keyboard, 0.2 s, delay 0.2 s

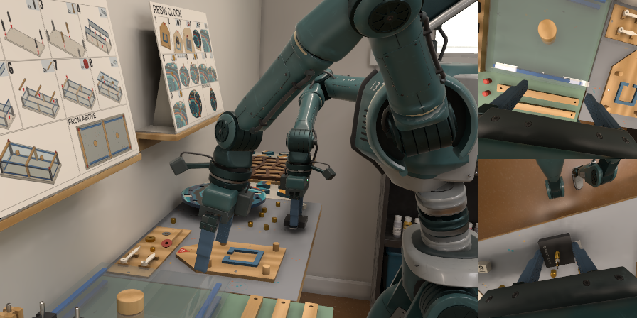R 164 452 1287, 0 100 0, -27 0 -96, 55. L -36 341 802, -19 98 6, 24 -1 97, 110. Base. Camera 482, 1 22 97, 100 -2 0

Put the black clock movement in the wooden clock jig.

R> a25 r3 s39 e15 x13
